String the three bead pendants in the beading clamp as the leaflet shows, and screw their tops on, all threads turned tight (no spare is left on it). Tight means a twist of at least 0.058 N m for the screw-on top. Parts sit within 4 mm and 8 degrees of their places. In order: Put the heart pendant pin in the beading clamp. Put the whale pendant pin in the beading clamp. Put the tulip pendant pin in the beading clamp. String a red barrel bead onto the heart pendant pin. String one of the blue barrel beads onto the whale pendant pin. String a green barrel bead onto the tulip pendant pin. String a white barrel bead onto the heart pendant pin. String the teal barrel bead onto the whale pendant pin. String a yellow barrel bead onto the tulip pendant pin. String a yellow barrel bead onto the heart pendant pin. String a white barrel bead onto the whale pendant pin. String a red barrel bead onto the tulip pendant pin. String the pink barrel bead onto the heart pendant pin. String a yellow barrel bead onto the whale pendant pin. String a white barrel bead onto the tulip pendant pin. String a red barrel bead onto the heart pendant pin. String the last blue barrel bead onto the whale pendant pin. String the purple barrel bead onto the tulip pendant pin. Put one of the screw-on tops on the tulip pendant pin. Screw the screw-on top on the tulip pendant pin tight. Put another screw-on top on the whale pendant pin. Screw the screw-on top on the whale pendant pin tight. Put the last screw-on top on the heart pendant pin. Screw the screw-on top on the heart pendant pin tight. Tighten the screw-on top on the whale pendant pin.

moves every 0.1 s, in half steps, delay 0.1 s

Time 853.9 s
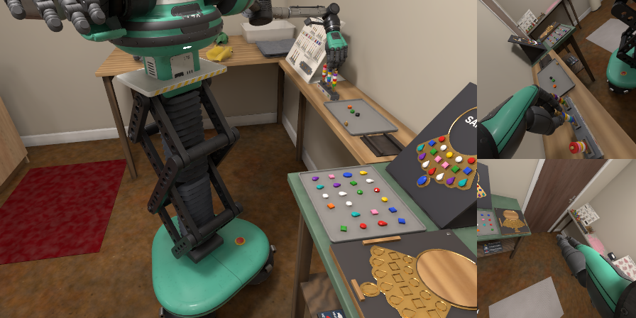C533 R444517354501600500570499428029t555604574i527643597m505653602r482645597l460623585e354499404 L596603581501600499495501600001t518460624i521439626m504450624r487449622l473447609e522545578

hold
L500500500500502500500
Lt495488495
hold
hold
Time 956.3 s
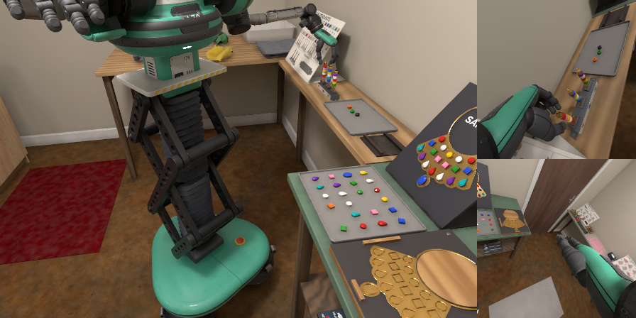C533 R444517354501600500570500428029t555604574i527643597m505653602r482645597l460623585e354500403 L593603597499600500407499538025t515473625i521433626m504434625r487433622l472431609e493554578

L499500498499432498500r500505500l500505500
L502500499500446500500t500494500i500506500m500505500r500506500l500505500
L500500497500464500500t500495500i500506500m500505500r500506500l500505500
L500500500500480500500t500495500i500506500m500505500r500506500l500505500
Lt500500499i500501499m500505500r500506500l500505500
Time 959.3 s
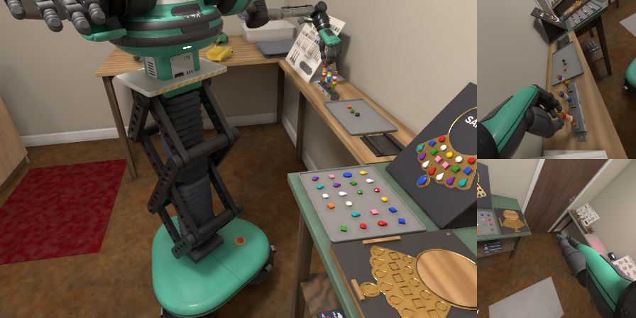C533 R444517354501600500570500428029t555604574i527643597m505653602r482645597l460623585e354499403 L594603596501600499449501586015t514468624i522435626m504441625r487443622l473441609e511550579

L497498503500432500500r500491500l500492500e426524498
L497498500500430500500r500494501
L497498500500428500500i500501500
L497500500502428499500t500496500i500502500m500503500r500503500l500503500
L499500498502430499500t500495500i500504500m500505500r500506500l500505500
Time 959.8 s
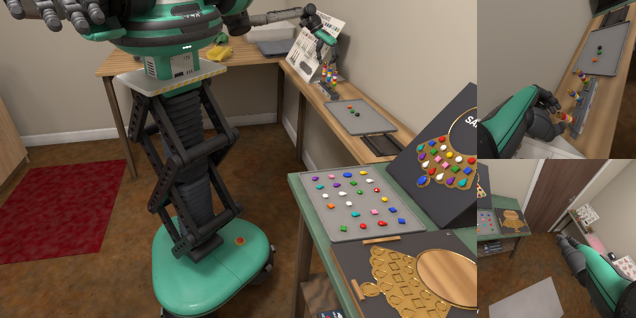C533 R444517354501600500570500428029t555604574i527643597m505653602r482645597l460623585e354499403 L593603597500600500407500537025t515473624i521433625m504434625r487433622l472431609e493555577

L499500498499432498500i500504500l500505500
L499500498499446498500t500496500i500505500m500505500r500505500l500505500
L500500497500464500500t500497500i500505500m500505500r500506500l500505500
L500500500500482500500t500497500i500505500m500505500l500505500
L500500500500494500500t500497500i500505500m500505500r500506500l500505500
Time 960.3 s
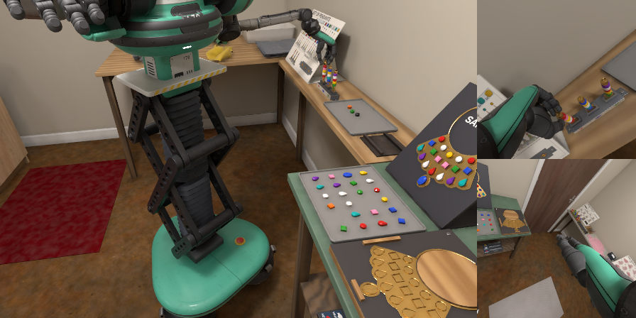C533 R444517354501600500570500428029t555604574i527643597m505653602r482645597l460623585e354499404 L593603597500600500401500490011t515467624i521440625m504441625r487442622l472439609e487558575

Lt500501500i500501500m500505500r500506500l500505500
Lm500505500r500505500l501505500
Lt500498499i500502499m500500499
Lt501493498i500505498m500500499
Lt501489497i499507498m500500499l500501500
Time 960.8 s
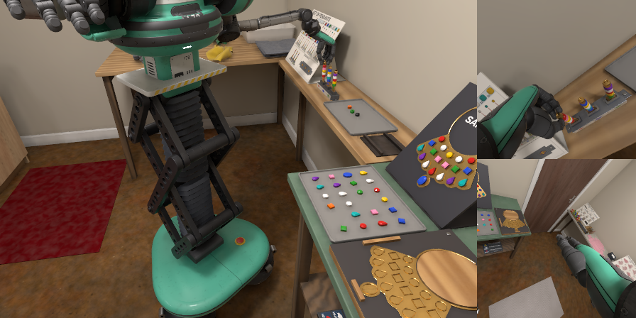C533 R444517354501600500570499428029t555604574i527643597m505653602r482645597l460623585e354499404 L593603597500600500401500488008t515467624i521441625m504447625r487449622l473446609e487558575

L501500502500512500500t501488497i499507498
L501500502498528501500i499508498
L500500500498548501500m500501499
L500500500500562500500t501491497i500510497m500502499
L503500500500570500500
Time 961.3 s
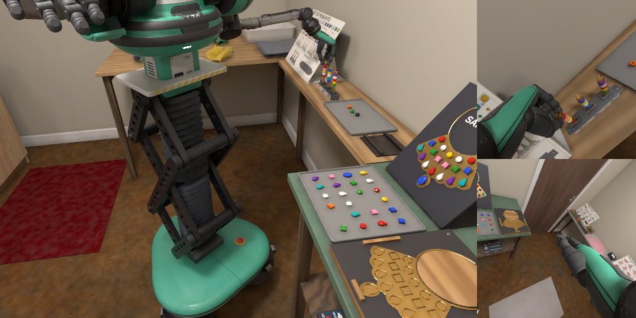C533 R444517354501600500570499428029t555604574i527643597m505653602r482645597l460623585e354499404 L593603596500600500401500515005t515464624i521441626m504447624r487449622l473447609e491555577

L503500500500572500500
L503500500499570498500
L503500500500570500500
L502500499500572500500
L502500499500568500500
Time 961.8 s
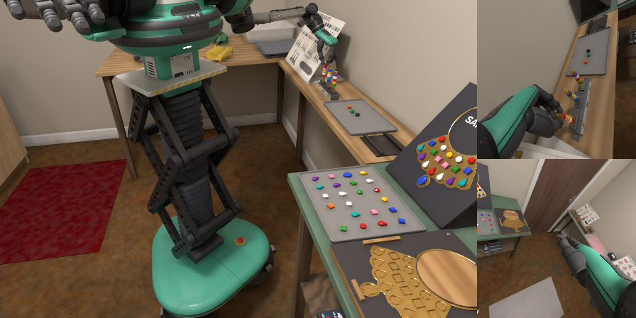C533 R444517354501600500570499428029t555604574i527643597m505653602r482645597l460623585e354499404 L594603596500600499432501573005t515464624i522442626m504447624r487449622l473447609e507550580

L502500499500554500500
L500498500500538500500t501493498i499506498m501500500
L500500500500520500500t500498499i500502499m501500500
L500500500501508502500t500501500i500499500m500499500r500499500l500499500
Lt500501500i500499500m499499500r500498500l500498500
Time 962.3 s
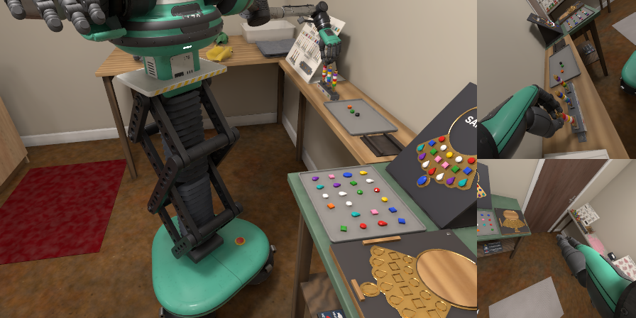C533 R444517354501600500570499428029t555604574i527643597m505653602r482645597l460623585e354499404 L594603596501600499463502593006t515465624i522441626m505447624r487449622l473447609e518546579

L498500501500496500500t500502500i500498500m499498500r500497500l500497500
L498500501500484500500t500502500i500498500m500497500r500497500l500497500
L501500502500470500500t500506500i500494500m500492500r500493500l500494500
L501500502500452500500t500507501i500494500m500489501r500486500l500491500
L498500501500438500500t500505500r500488500l500492500e429522504
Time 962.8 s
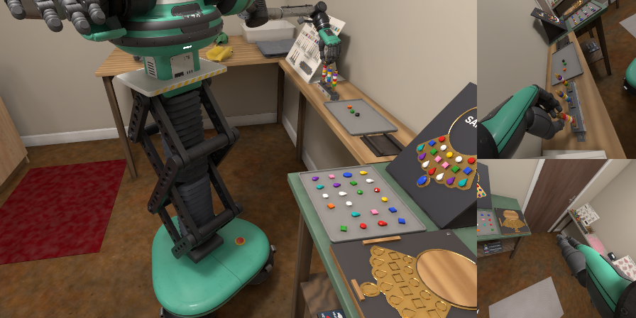C533 R444517354501600500570500428029t555604574i527643597m505653602r482645597l460623585e354499404 L594603596500600499449501586016t515469624i522436626m504441624r487443622l473441609e511549579

L496498501500432500500i499498500m500494501l500492500
L496500501500430500500l500494500
L498500501502428499500
L500500500502428499500t500496500i500505499m500503500r500503500l500504500e443522486
L499500498500430500500i500507500m500505500r500506500
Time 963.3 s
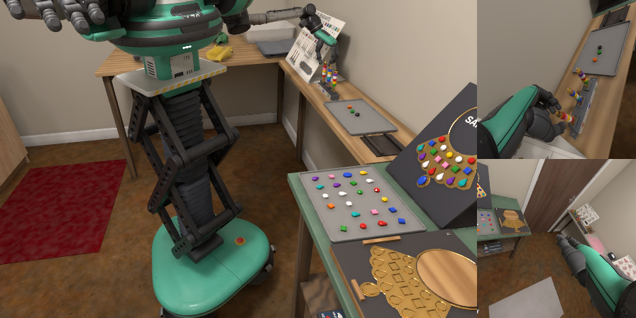C533 R444517354501600500570499428029t555604574i527643597m505653602r482645597l460623585e354499404 L593603597500600500407500537025t515473624i521433626m504433625r487433622l473431609e493554578

L499500498500432500500m500505500l500505500
L499500498500446500500t500497501i500505500m500505500r500506500l500505500
L500498497499464498500t500497501i500507500m500505500r500506500l500505500
L502500499500482500500t500496500i500506500m500505500r500506500l500505500
L500502500500492500500m500505500r500506500l500506500
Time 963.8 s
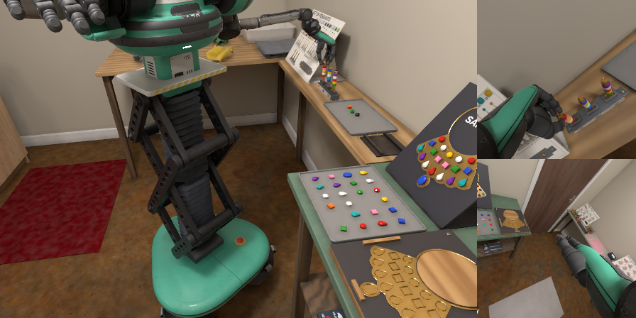C533 R444517354501600500570500428029t555604574i527643597m505653602r482645597l460623585e354499404 L593603597500600499401500489012t515468625i521442626m504441625r487442622l472440609e487557576

Lt501499499i500501499m500505500r500506500l500505500
Lm500505500l500505500
L500500500t501496499i500505498m500500499r500505500l500505500
Lt501491498i500508498m500500499
L500500500500504500500t501487497i499510498m501500499
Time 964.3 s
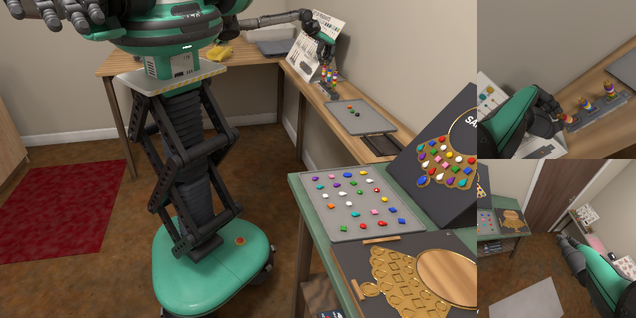C533 R444517354501600500570499428029t555604574i527643597m505653602r482645597l460623585e354499404 L593603597500600499401500487008t515468624i521443626m504447625r487450622l472448610e487557576

L503500500500516500500t501486496i499510497
L503500500500530500500m500502499
L503500500500548500500t503489497i499511496
L503500500500562500500
L503500500500568500500
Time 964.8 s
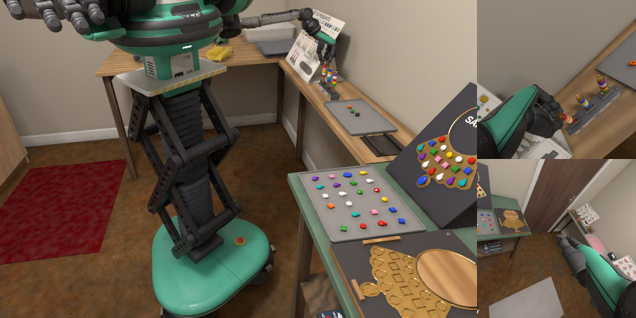C533 R444517354501600500570499428029t555604574i527643597m505653602r482645597l460623585e354499404 L594603596500600500401500516005t513465624i522443627m504448624r487451622l472449609e491554578

L503500500500570500500
L504500499500572500500
L504500499500572500500
L502500499500572500500
L500500497500568500500
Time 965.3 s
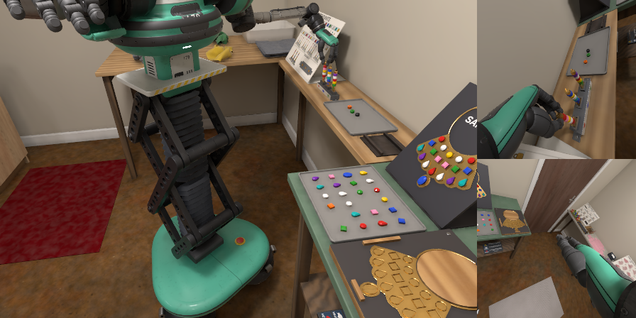C533 R444517354501600500570499428029t555604574i527643597m505653602r482645597l460623585e354499404 L594603596501600499432501574005t513466624i521443627m504448624r487451622l472449609e508549580

L502500499500554500500
L500500500501538502500t503491498i499509497
L500500500501520502500t501497499i500503499
Lt500501500i500499500m500499500r500499500l500499500
Lt500501500i500499500m500498500r500498500l500498500
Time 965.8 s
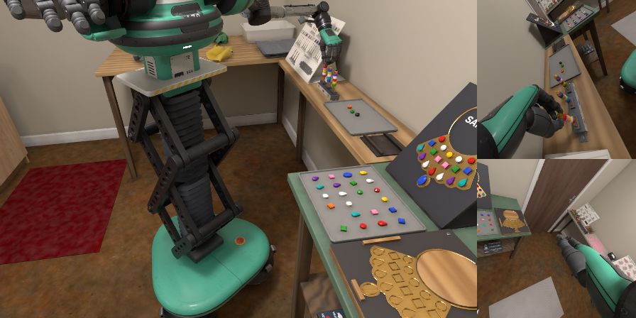C533 R444517354501600500570499428029t555604574i527643597m505653602r482645597l460623585e354499404 L594603596500600499464501593006t513466624i522443627m504448624r487451622l472449609e518545579

L500500500500498500500t500502500i500498500m500497500r500497500l500497500
L498500501500486500500t500502500i500498500m500497500r500497500l500497500
L500500503500470500500t500505499i500493499m500493500r500493500l500495500
L497500503500452500500t501508500i499491499m500489501r500487500l499487500
L497498503500438500500t501505500m500490501r501489500l500487500
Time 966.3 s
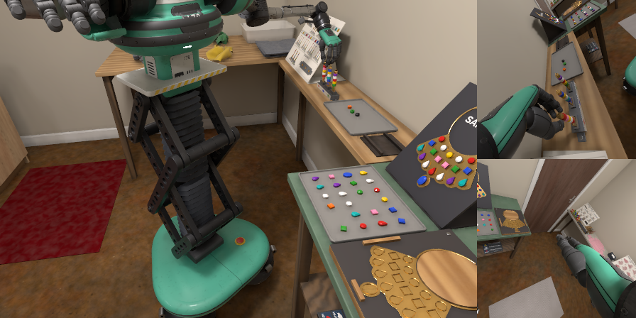C533 R444517354501600500570500428029t555604574i527643597m505653602r482645597l460623585e354499404 L594603596500600499450501587016t513470624i522438626m504442624r487445622l472444609e511548580

L495498504500430500500t501501500i500497499m500493501r500492499
L496498501500430500500t501499500m500497501r500494500l501494500
L497500500502430499500r500496500
L497500500502430499500t501495500i500502500m500502500r500503500l500504500
L497500500500430500500i500504500m500505500r500505500
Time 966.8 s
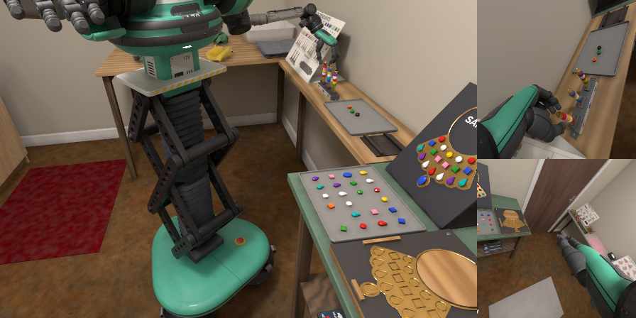C533 R444517354501600500570499428029t555604574i527643597m505653602r482645597l460623585e354499404 L593603597500600500408500538025t515473624i521433625m504433625r488433622l472431609e493554578

L499498498500432500500t500495500r500505500l500506500
L499498498499446498500t500496500i500504500m500505500r500505500l500506500
L499500498499464498500i500504500m500505500r500505500l500506500
L502502499500480500500t500497500m500505500r500505500l500506500
Lt500497500i500504500m500505500r500505500l501506500
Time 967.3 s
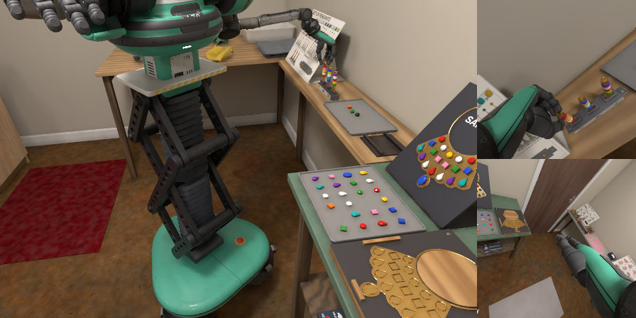C533 R444517354501600500570499428029t555604574i527643597m505653602r482645597l460623585e354499404 L593603597500600500400500491012t515467624i521439625m504441625r487442622l472441610e487557576

L500500500t500496500i500504500m500505500r500505500l501506500
Lt500501500i500499500m500505500r500505500
Lm500505500r500504500
Lt500495499i499503499m500500499r500502500l500500499
Lt501490498i499506499m500500499l500499500
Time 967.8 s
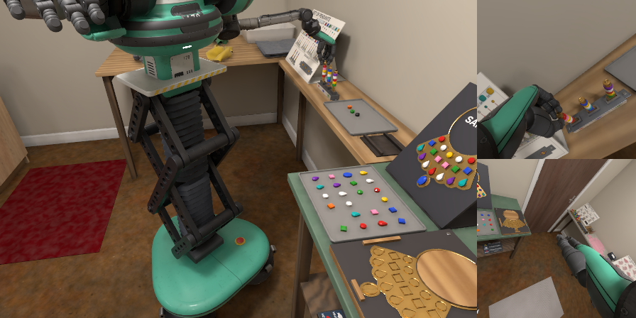C533 R444517354501600500570499428029t555604574i527643597m505653602r482645597l460623585e354499404 L593603597500600500401500489008t515467624i521439625m504448625r487448622l473447610e487557576

L500500500500512500500t501487496i499508498
L500500500500526500500
L501500502500546500500t501490497i500510497m500502499r500501500l500501500
L501500502500562500500e533490511
L503500500500570500500
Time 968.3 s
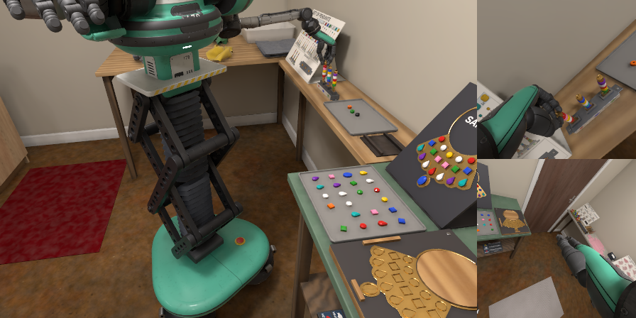C533 R444517354501600500570499428029t555604574i527643597m505653602r482645597l460623585e354499404 L593603597500600500401500515004t515463624i521440626m504448624r487449622l473447609e491554578

L503500500500572500500
L503500500500572500500
L503500500499570498500
L503500500500570500500
L502500499500568500500
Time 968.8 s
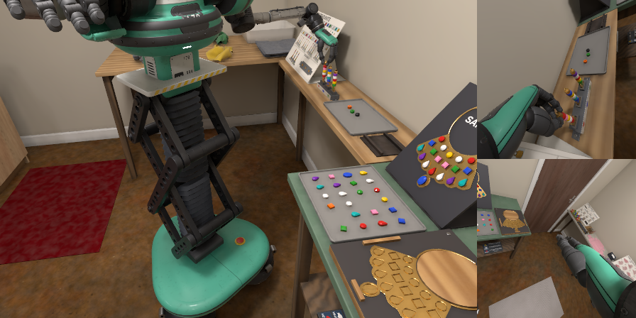C533 R444517354501600500570499428029t555604574i527643597m505653602r482645597l460623585e354499404 L594603597501600499432501573004t514463624i522440626m504449624r487450622l473447609e507550580

L502500499500556500500
L500498500500538500500t502492498i499507498
L500500500501520502500t501497499i500502499
Lt500501500i500499500m500499500r500499500l500499500
Lt500501500i500499500m500498500r500498500l500498500
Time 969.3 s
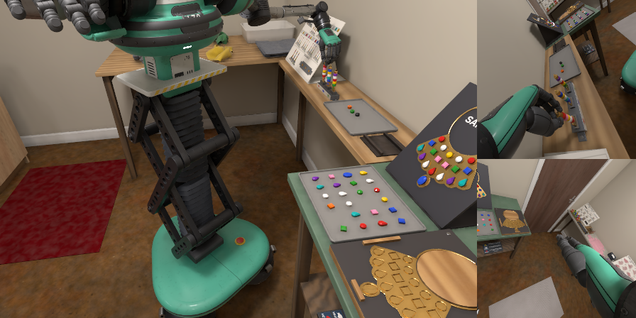C533 R444517354501600500570499428029t555604574i527643597m505653602r482645597l460623585e354499404 L594603596501600499464501593005t514464624i522439626m504449624r487450622l473447609e518545579

L500500500500496500500t500502500i500498500m500497500r500497500l500497500
L500500500500486500500t500502500i500498500m500497500r500497500l500497500
L498500501500472500500t500506500i500495500m500492501r500493500l500494500
L498500501500452500500t500508500i500494500m500488501r500487500l499489500
L498500501500436500500t501506500i499497499r500490500l500492500
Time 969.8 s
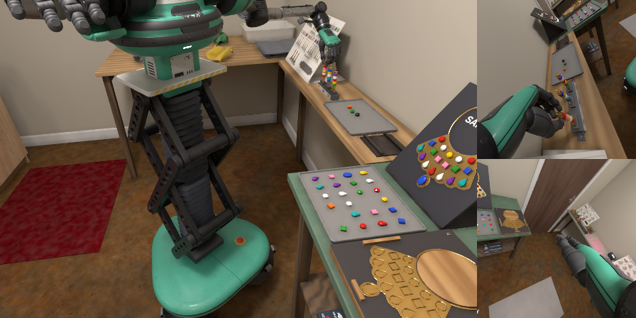C533 R444517354501600500570500428029t555604574i527643597m505653602r482645597l460623585e354499404 L594603596500600499450501586015t514468624i522435626m504442624r487444622l473442609e511549579

L497498500500430500500m500493501r500491500l500491500e425522502
L496498501500430500500
L497500500500430500500
L499500498500430500500t500496500i500502500m500503500r500504500l500504500e444522485
L499500498500430500500t500494500i500504500m500505500r500505500
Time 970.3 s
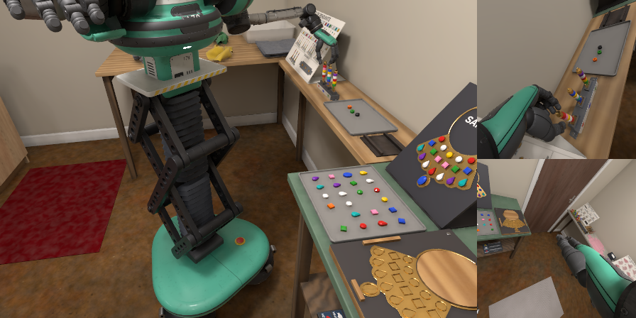C533 R444517354501600500570499428029t555604574i527643597m505653602r482645597l460623585e354499403 L593603597500600500407500538025t515473624i521433625m504433625r487433622l472431609e493554578

L499500498500432500500t500495500m500505500r500505500l500505500
L499500498502446499500t500496500i500504500m500505500r500505500l500506500
L502498499502464499500t500496500i500504500m500505500r500505500l500506500
L502500499500480500500i500504500m500505500r500505500l500506500
Lt500496500i500504500m500505500r500506500l500506500
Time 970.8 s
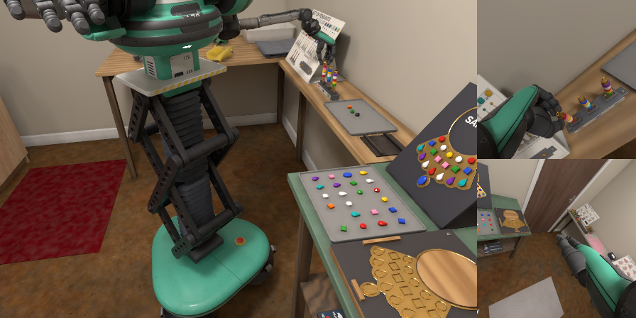C533 R444517354501600500570500428029t555604574i527643597m505653602r482645597l460623585e354499404 L593603597500600500401500490011t515466624i521439625m504441625r487441622l472441609e487557576

Lt500501500i500499500m500505500r500505500l500506500
Lm500505500r500506500
Lt500497499i500502499m500500499r500503500l501501500
Lt501492498i500505499m500500499
L500500500500502500500t501488497i500507499m500500499
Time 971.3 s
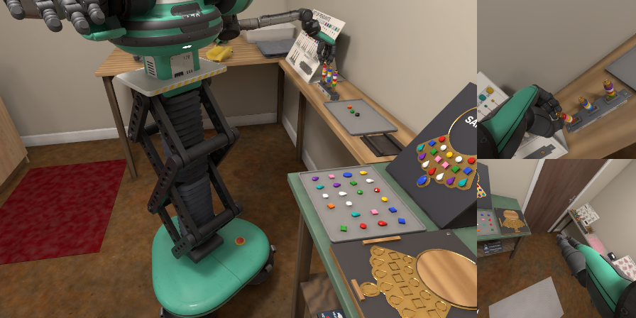C533 R444517354501600500570499428029t555604574i527643597m505653602r482645597l460623585e354499404 L593603597500600500401500488008t515465624i521439625m504447625r487448622l472447610e487557576

L500498500499514498500t501488496i500507498
L500498500499528498500i499508498
L501500502500546500500t501491497i499510497m501501500
L503500500500562500500
L504500502500570500500t502492498
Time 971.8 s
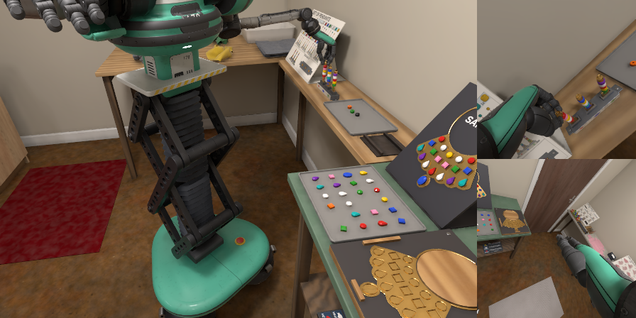C533 R444517354501600500570499428029t555604574i527643597m505653602r482645597l460623585e354499404 L593603597500600500401500515004t514462624i521439626m504447624r487448622l473446610e491554578

L504500502500572500500
L503500500500572500500
L502500499500570500500t503490497
L502500499500570500500
L502500499500568500500
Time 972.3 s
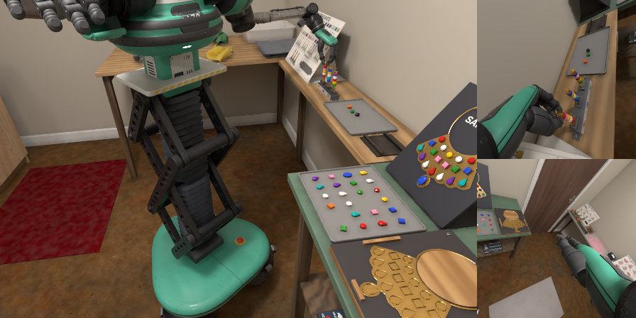C533 R444517354501600500570499428029t555604574i527643597m505653602r482645597l460623585e354499404 L594603597501600499432501573004t514463624i521440626m505448624r487448622l473446610e508549580

L502498499500556500500
L502500499500538500500t502492498i499507498
L500500500500520500500t500497499i500502499
Lt500501500i500499500m500499500
Lt500501500i500499500m500498500r500498500l500498500
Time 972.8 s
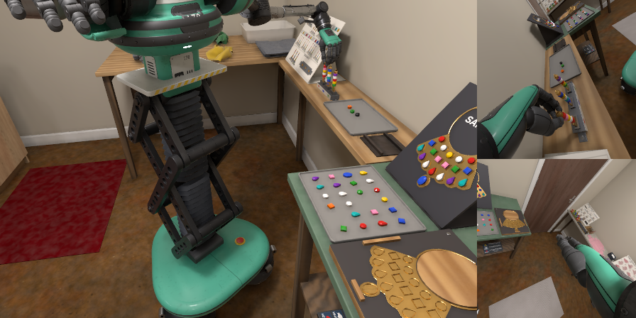C533 R444517354501600500570499428029t555604574i527643597m505653602r482645597l460623585e354499404 L594603596501600498464502593005t515463624i521439626m505448624r487448622l473446610e518545579

L501500502501496502500t500502500i500499500m500497500r500497500l500497500
L501500502500486500500t500502500i500498500m500497500r500496500l500496500
L500500500500472500500t500506500i500495500m500492501r500493500l500494500
L497500500500452500500t500508500i500494500m500489501r500488500l500491500
L496498501500436500500i500497500r500489500
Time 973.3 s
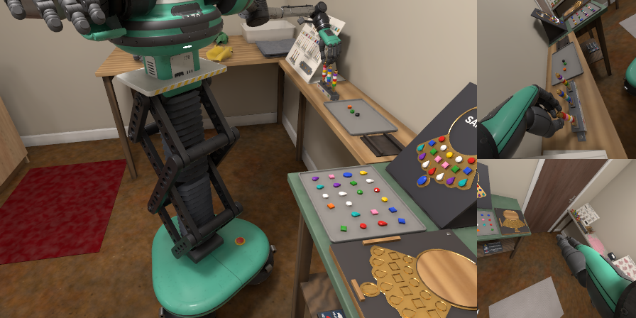C533 R444517354501600500570500428029t555604574i527643597m505653602r482645597l460623585e354499404 L594603596501600499450501586015t515468624i521435626m505441625r487442622l473441610e511548580

L496498501500430500500m500494500l500493500
L496498501500430500500i500501499l500495500
L497500500500430500500e434514497
L499500498500430500500t501495500i500505499m499503500r500504500l500504500e443518489
L499500498500430500500t500494500i500504500m499504500r500506500
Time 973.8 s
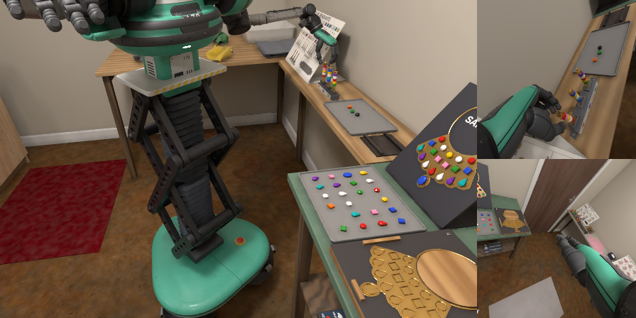C533 R444517354501600500570500428029t555604574i527643597m505653602r482645597l460623585e354499404 L593603597500600499407500538025t515473624i521433625m505433625r487433622l473432610e493554578

L499500498500432500500i500504500m500505500l500505500
L499500498500446500500t500496500i500504500m500505500r500506500l500506500
L502498499500464500500t500496500i500504500m500505500r500506500l500506500
L502500499500480500500t500496500i500504500m500505500r500506500l500506500
Lt500498500m500505500r500506500l500506500
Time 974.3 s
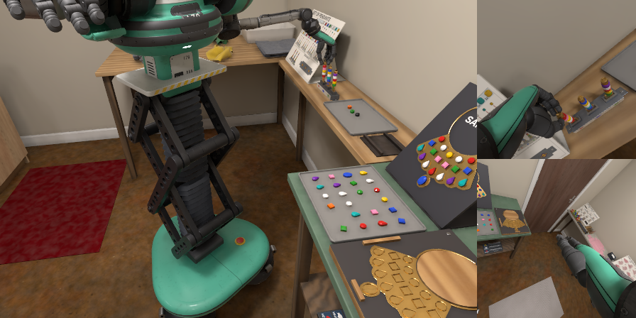C533 R444517354501600500570499428029t555604574i527643597m505653602r482645597l460623585e354499404 L593603597500600499400500490011t515466624i521440625m504441625r487442622l473441610e487557576

Lt500501500i500499500m500505500r500506500l500505500
L500500500500500500500m500505500
Lm500505500
Lt501494498i500504499m500500499r500500499l500500499
L500500500500502500500t501489497i499506498m500499499
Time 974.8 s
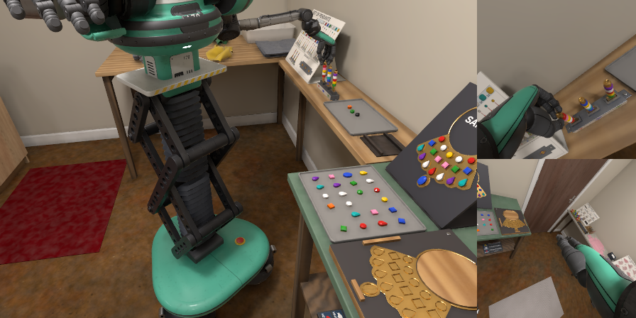C533 R444517354501600500570499428029t555604574i527643597m505653602r482645597l460623585e354499404 L593603597500600500401500488008t515466625i521439625m504448625r487449622l473447610e487557575

L500500500500514500500t502486496i499508498m500500499r500499500
L500500500500528500500t501489497
L501500502500546500500i500509498
L503500500500562500500i500510497
L503500500500570500500
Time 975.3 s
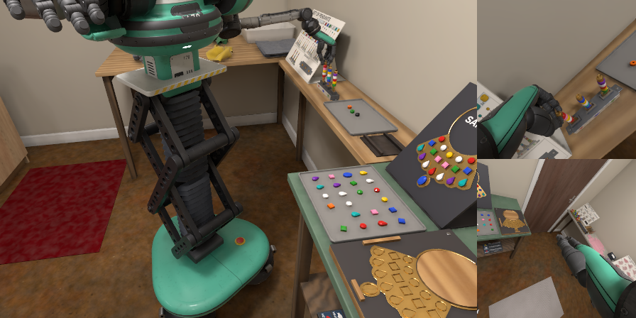C533 R444517354501600500570499428029t555604574i527643597m505653602r482645597l460623585e354499404 L593603597500600500401500515004t514462624i521439626m504448624r487448622l472447609e491554578

L503500500499572498500
L503500500499572498500
L503500500500570500500
L503500500500570500500
L502500499500568500500
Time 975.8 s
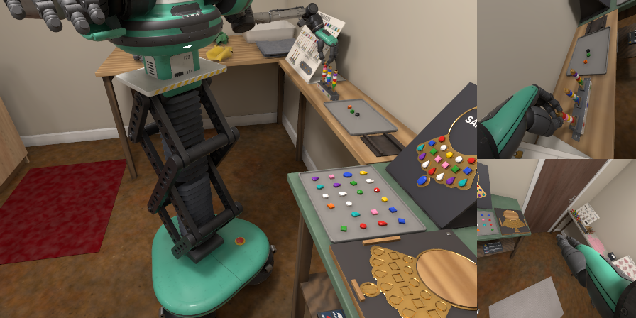C533 R444517354501600500570499428029t555604574i527643597m505653602r482645597l460623585e354499404 L594603596501600499432501573004t514462624i522440626m504448624r487448622l472447609e508549580

L502498499500556500500
L502498499501538502500t502493498i499507498
L502500499501520502500t501498499i500502499
L500500500t500501500i500499500m500499500r500499500
Lt500501500i500499500m500498500r500498500l500498500
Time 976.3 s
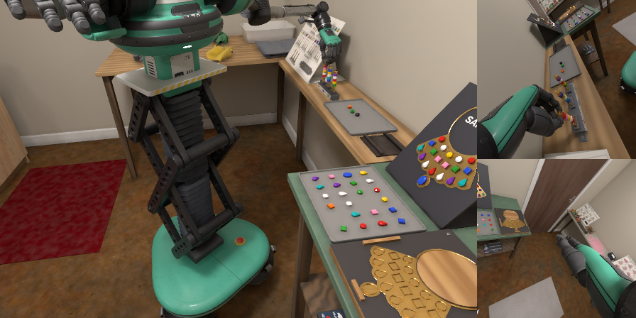C533 R444517354501600500570499428029t555604574i527643597m505653602r482645597l460623585e354499404 L594603596501600498464502593005t514463624i522439626m504448624r487448622l472447609e518545579

L498500501502496499500t500502500i500498500m500497500r500497500l500497500
L500500500502486499500t500502500i500498500m500497500r500497500l500496500
L498500501500472500500t500506500i500495500m500492501r500493500l500493500
L498500501498452501500t500508500i500494500m500488501r500490500l500491500
L497500503500436500500i500497500l500492500
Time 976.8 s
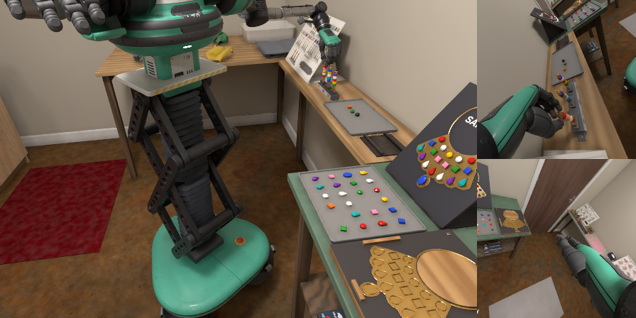C533 R444517354501600500570500428029t555604574i527643597m505653602r482645597l460623585e354499404 L594603596501600499450501586015t514468624i522435626m504442625r487442622l472441609e511548580

L496500501500430500500t501504500r500492500l500492500
L497498500500430500500
L499498498500430500500m500499500e434512497
L499500498500430500500t500497500i499505499m500503500r500504500l500503500e441518490
L497502500500430500500t500496500i499507499m500505500r500505500l500505500
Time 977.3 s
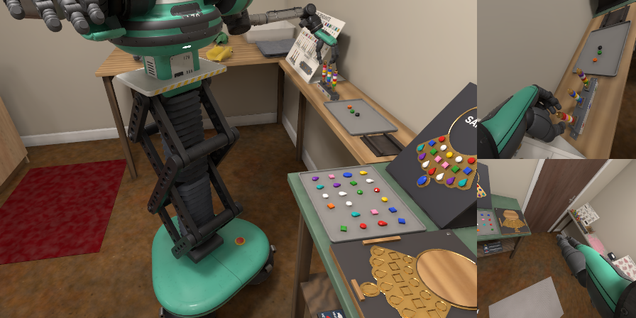C533 R444517354501600500570500428029t555604574i527643597m505653602r482645597l460623585e354499404 L593603597500600500407500538025t515473624i522433626m504434625r487433622l472431609e493554578

L499500498502432499500r500505500
L499498498502446499500t500497500i500504500m500505500r500505500l500504500
L499498498499464498500t500497500i500504500m500505500r500505500l500504500
L502500499497480500500m500505500r500505500l500504500
Lt500497500i500504500m500505500r500506500l500504500
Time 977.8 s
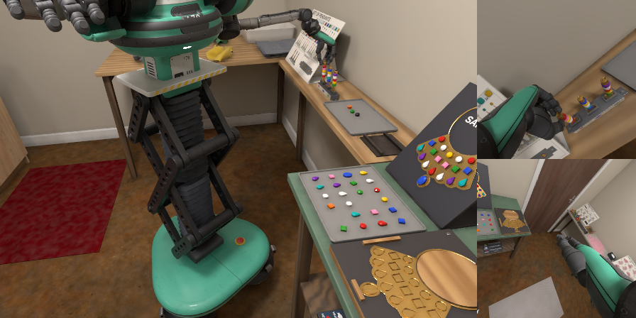C533 R444517354501600500570499428029t555604574i527643597m505653602r482645597l460623585e354500403 L593603597501600499401500490012t515468624i521441625m504441625r487441622l472438609e487557576

Lt500501500i500499500m500505500r500506500l500504500
L500502500501500502500m500505500r500506500l500504500
Lt500499500i500502500m500500499l500505500
Lt501494499i500505499m500500499l500504500
L500498500500502500500t501489497i500507498m500500499
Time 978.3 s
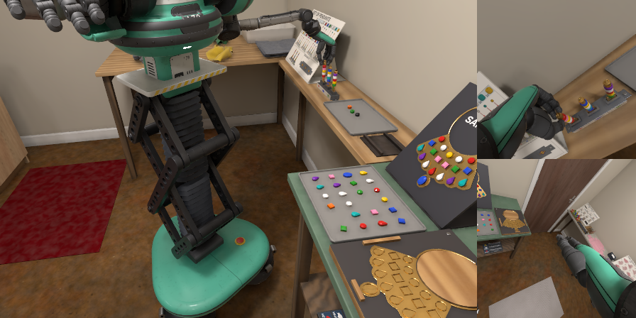C533 R444517354501600500570499428029t555604574i527643597m505653602r482645597l460623585e354500403 L593603597500600500401500488009t515468624i521441626m504447625r487449622l472445609e487557576

L500498500502514499500t501488497i500507498
L501500502502528499500
L503500500500548500500i499508497m500502499l500501500
L503500500500564500500i499510497m500502500r500501500l500502500
L503500500500570500500
